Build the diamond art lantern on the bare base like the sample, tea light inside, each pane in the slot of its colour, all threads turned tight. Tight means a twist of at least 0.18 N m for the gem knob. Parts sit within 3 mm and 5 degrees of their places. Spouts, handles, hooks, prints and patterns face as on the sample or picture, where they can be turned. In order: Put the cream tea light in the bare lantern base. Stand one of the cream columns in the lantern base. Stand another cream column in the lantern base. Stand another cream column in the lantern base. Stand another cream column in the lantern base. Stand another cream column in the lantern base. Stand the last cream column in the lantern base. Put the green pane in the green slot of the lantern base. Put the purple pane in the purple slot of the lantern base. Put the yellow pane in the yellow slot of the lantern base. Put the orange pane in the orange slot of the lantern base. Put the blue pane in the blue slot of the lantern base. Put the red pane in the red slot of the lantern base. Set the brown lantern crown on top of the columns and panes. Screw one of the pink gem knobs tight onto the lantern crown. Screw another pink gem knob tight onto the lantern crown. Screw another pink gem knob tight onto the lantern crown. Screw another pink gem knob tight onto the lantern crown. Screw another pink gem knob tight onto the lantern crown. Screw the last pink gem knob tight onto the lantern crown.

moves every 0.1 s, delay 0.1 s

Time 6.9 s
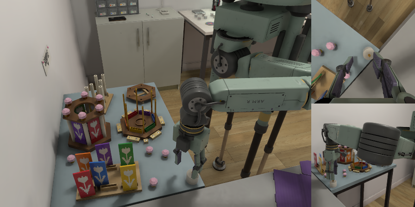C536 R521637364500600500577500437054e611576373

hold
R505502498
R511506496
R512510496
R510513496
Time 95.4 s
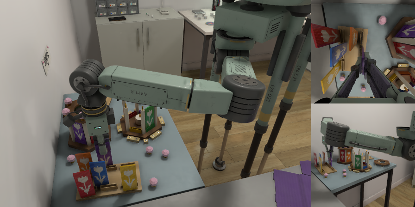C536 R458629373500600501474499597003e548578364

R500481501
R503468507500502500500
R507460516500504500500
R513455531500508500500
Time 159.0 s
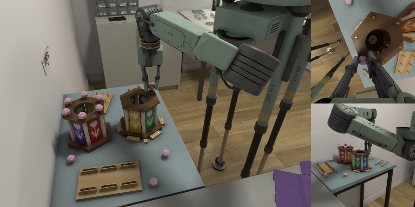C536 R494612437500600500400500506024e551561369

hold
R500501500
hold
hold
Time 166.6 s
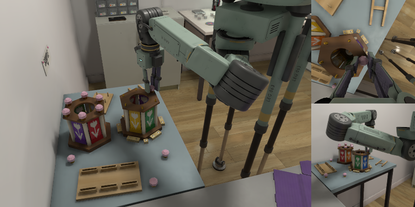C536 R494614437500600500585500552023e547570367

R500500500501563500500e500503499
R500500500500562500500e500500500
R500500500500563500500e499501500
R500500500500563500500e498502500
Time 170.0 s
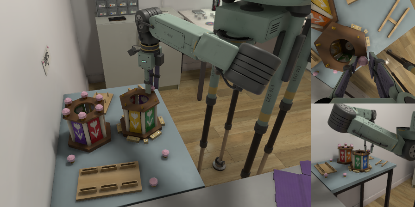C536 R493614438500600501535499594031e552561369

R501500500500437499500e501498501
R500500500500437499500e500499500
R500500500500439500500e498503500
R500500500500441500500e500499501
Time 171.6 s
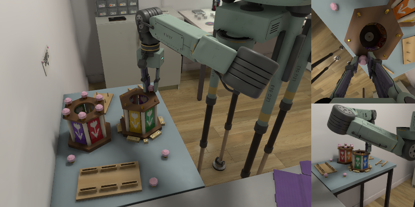C536 R494614438500600501409500542023e550564368

R499500500500560501500e491517497
R499500500501562501500e498506499
R499500500501562501500e502500499
R499500500501562501500e501502499
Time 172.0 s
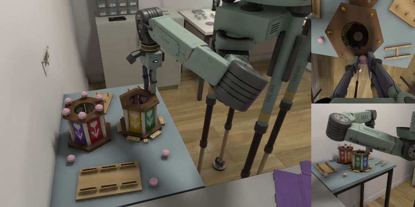C536 R494614438501600500470500595023e547570367

R499500500501563501500e500504499
R499500501501562501500e502501499
R499500501501562501500e501502499
R499500501501563501500e500504499
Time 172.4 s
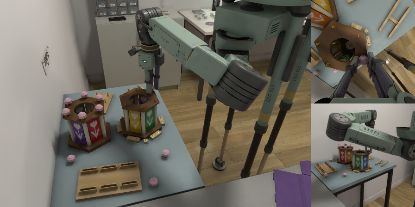C536 R494614437501600500554500584023e547570367

R499500501501564500500e501501499
R499500501501562500500e501499500
R500500501501563500500e500503499
R500500501501563500500e500502499
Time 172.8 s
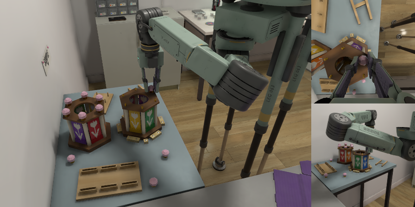C536 R494614437500600500599500511023e547570367

R500500502501563500500e501499500
R500500502501562500500e500502499
R500500501501563500500e500503499
R500500501501563500500e501499500
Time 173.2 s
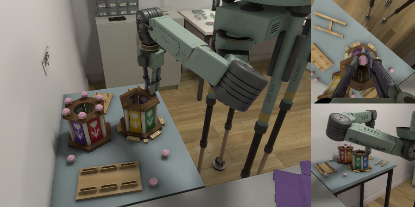C536 R494614438500600500571500430023e546571367

R501500501501562500500e500501500
R501500501501559500500e501502499
R501500500501552500510
R501500500501532500507
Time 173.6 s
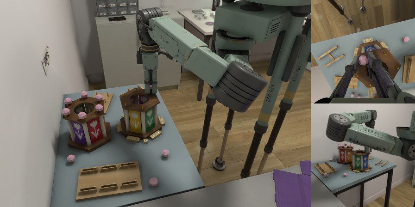C536 R494614438500600500492500400023e546571366

R500500500501513500500
R499500500500502500500
R500500500500497500500
R500500500500479500500e508485502
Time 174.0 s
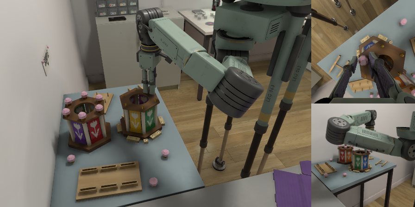C536 R494614438500600501463501407031e545574366

R500500500500459500500
R500500500500446500500
R500500500500440499500
R500500500500438499500e511479505
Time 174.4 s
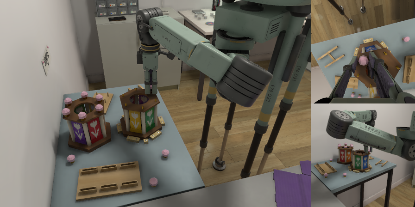C536 R494614438500600501511501401031e549566367

R500500500500438500500e503496501
R499500500500438500500e500502499
R499500499500437500500e500502499
R500499500500438500500e500500500
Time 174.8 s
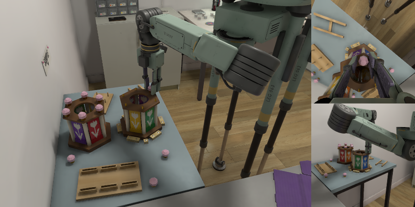C536 R494614438500600500584500446031e551561369

R501500500500437500500e500502499
R500500500500438500500e500500500
R500500499500437499500e503496501
R500500500500437499500e502497500
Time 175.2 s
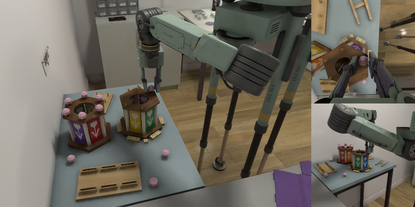C536 R494614438500600500595500531031e552561369

R500500500500438500500e499504498
R500500500500438500500e499503499
R500500500500437500500e502497501
R500500500500437500500e502497501
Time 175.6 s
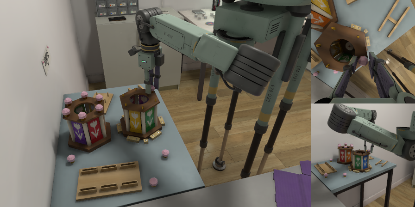C536 R494614438500600501536499593031e552561369

R501500500500438499500e499503499
R500500500500438499500e499503498
R500500500500438500500e501497501
R500500500500441500500e501499500
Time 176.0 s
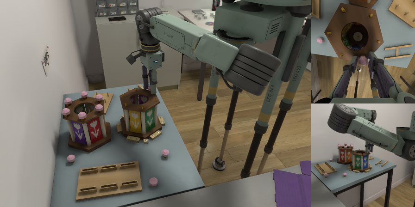C536 R494614438500600501450500586031e552561369

R501500500500449500469e499502500
R500500500500468500500
R500500500500487500500e499501500
hold
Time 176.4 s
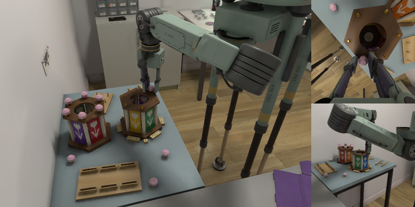C536 R494614438500600501406500535026e552561369

hold
hold
hold
hold
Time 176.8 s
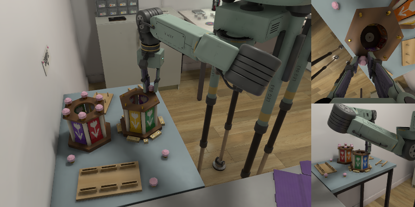C536 R494614438500600501405500532024e552561368

hold
hold
R500500500500512500500
R500499500500525499500
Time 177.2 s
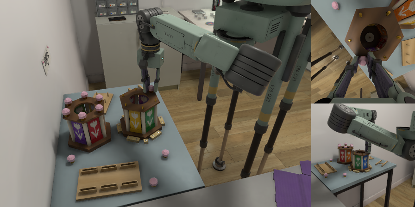C536 R494614438500600501405500533023e552561368

R500499500500542500500
R500500500500554500500
R500500500500562500500e489519497
R499499500500562500500e497503500
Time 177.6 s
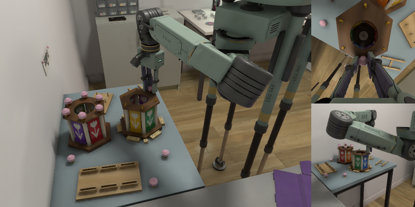C536 R494614438500600501436500577023e548569367

R500499500500562500500e500498501
R500499500500563500500e498501500
R500499500500563500500e499500500
R500499500500563500500e500497501
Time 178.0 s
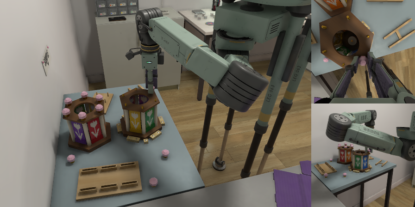C536 R494614438500600500518500598023e547571366

R500500500500562501500e500501500
R500499500500562501500e499502500
R499499500500562500500e501497500
R499499500500562500500e500499500
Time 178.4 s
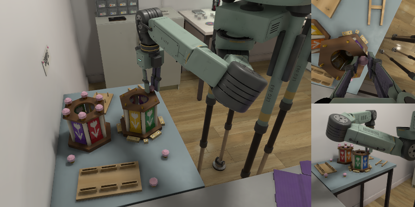C536 R494614438501600500588500547023e546571366

R500499500501562500500e500502499
R500500501501564501500e501500500
R500500501501562501500e502499500
R500499500500562500500e499503499
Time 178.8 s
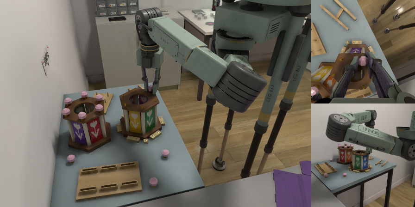C536 R494614438501600500592500461023e546571366

R500499500501563500500e500502500
R500499500501562500500e502499500
R500500501501563500500e503496500
R500500501501560500500e501500499
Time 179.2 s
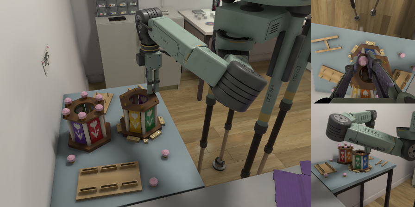C536 R494614438501600500529500404023e546570367

R500500500501544500500
R500499500501525500500
R500499501501511500500
hold
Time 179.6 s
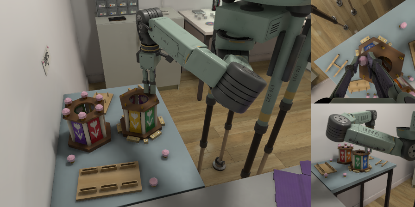C536 R494614438500600500467500405023e546572366

hold
R499500501501501500510
hold
hold
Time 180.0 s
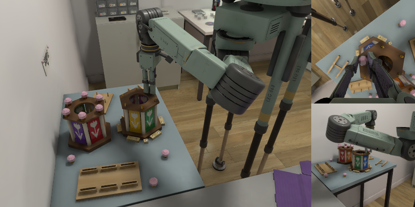C536 R494614438500600500465500406025e545572366

hold
R501498500
R501492500
R500485500
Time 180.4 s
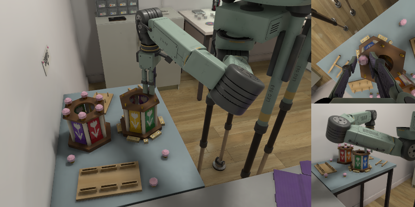C536 R494614438500600500464501407034e545573366

R495477501500497500500e499483505
R488473502500494500500
R472480506500487500500
R456493510499480500504
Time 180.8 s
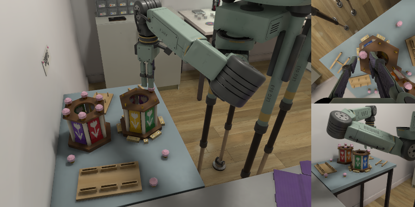C536 R492606438500600500468501405034e544567368

R445506513499473500500
R442512514499468501500
R440516514500463501500e457498524
R441519514499460502500e457506524
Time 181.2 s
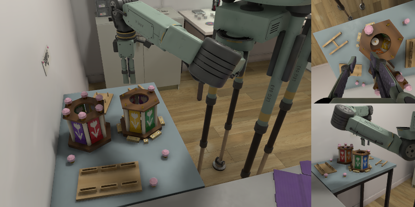C536 R471606443501600500503500400038e530559377

R441521514499459502500
R442521514499458502500
R441522513499457502500
R441523513499459502500
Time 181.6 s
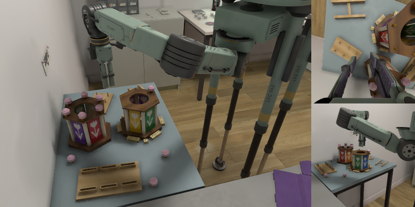C536 R447613448501600499557498418038e513560388

R444524513499462502500
R447525513500465503500
R454526511500471502500
R461526508499477502500
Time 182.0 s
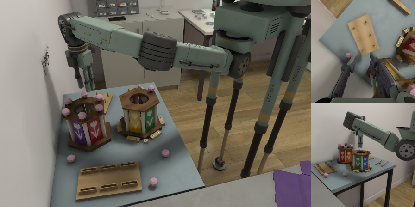C536 R424623454501600498591499459038e498564403

R470526506499483502500
R478525504500487502500
R487523502500491501500
R494519501500495501500
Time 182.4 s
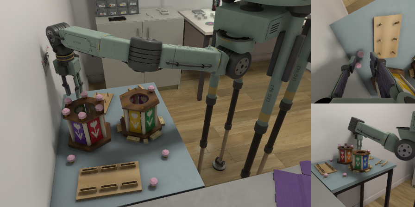C536 R411633456500600498599500485038e490571413

R498511501
hold
hold
hold
